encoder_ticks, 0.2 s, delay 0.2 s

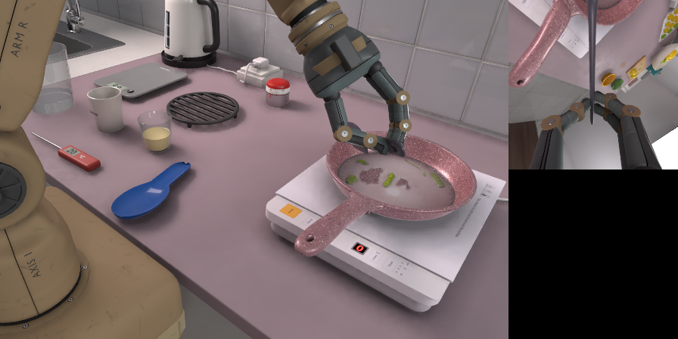R joints 15 18 96 -69 70 30, 369 -233 239, 6 -69 -72, 75 -45 49, 0, tips 0 -8 120, 10 5 122, -10 4 122. Torso joints 513. Camera -20 -359 451, 65 52 -55, 64 -77 3
2214,2255,3139,1268,2844,2390,0,0,-8,120,10,5,122,-10,4,122,513

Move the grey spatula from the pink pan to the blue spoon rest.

2214,2154,3184,1404,2751,2185,0,0,14,107,10,-15,109,-10,-17,110,513
